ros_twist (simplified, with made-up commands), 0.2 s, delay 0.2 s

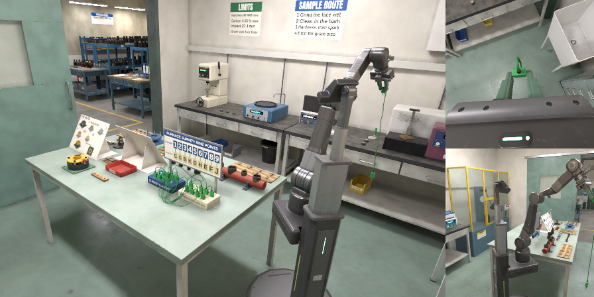R 282 -514 696, 26 -51 -82, -89 -46 1, 24. Base. Camera -1220 689 948, 92 -17 -36, -17 -99 4

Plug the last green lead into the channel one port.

twist: {linear: {x: 0.000, y: 0.000, z: 0.000}, angular: {x: 0.00, y: 0.00, z: 0.00}}
gripper: {position: 0.000}
cmd_vel: {linear: {x: 0.000, y: 0.000}, angular: {z: 0.00}}
